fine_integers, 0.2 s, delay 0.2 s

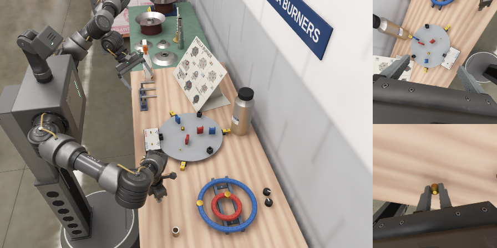R 430 -305 940, 1 0 -100, 44 -90 0, 18. L 418 88 1328, 45 -22 -87, -88 -25 -40, 110. Base. Camera 459 -1024 2138, 11 70 -71, 99 -16 -1
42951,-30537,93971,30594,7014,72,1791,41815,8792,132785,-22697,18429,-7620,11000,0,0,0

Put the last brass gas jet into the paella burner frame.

46383,-23996,95816,29090,11775,65,74,41868,8844,132766,-22703,18432,-7623,11000,-10,0,0
